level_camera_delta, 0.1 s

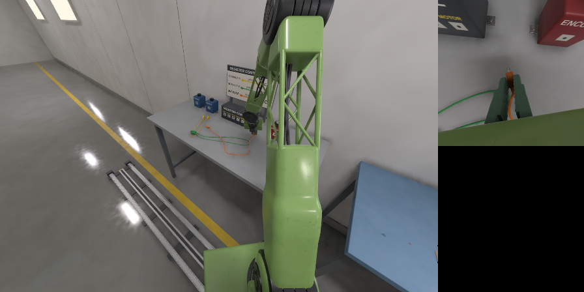R 245 597 808, 28 89 35, 92 -14 -36, 12. Base. Head -7 41. Camera 654, 0 66 75, 100 0 0

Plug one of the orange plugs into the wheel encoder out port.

R540502481507515503488 B500500500
